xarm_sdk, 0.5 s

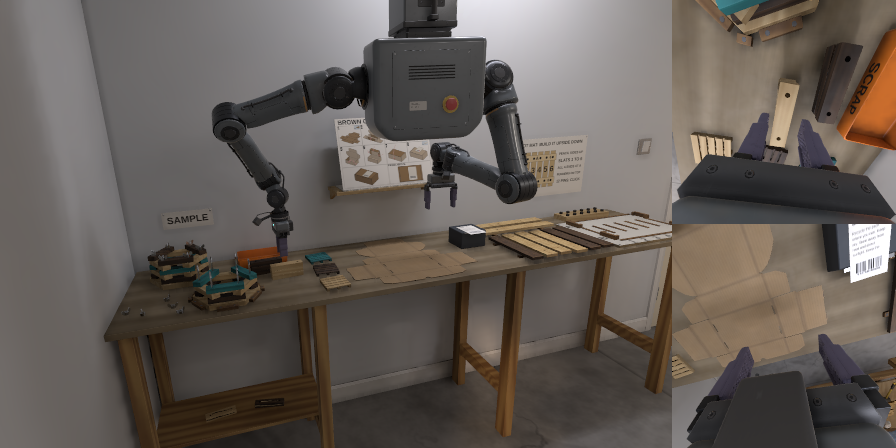R 263 -184 230, 0 0 -100, 0 -100 0, 94. L 246 447 105, 0 0 -100, 98 18 0, 42. Base. Camera -1219 447 620, 95 -14 -28, -15 -99 -5
right.set_servo_cartesian([263.0, -183.8, 229.6, 180.0, 0.0, 0.0])
right.set_gripper_position(850)
left.set_servo_cartesian([245.9, 447.3, 105.3, 180.0, -0.1, 100.3])
left.set_gripper_position(380)
base.move(0.0, 0.0, 0.0)

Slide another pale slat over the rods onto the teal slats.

right.set_servo_cartesian([263.0, -183.7, 229.6, 180.0, 0.0, 0.0])
left.set_servo_cartesian([246.6, 446.5, 91.2, 179.8, -0.1, 100.3])
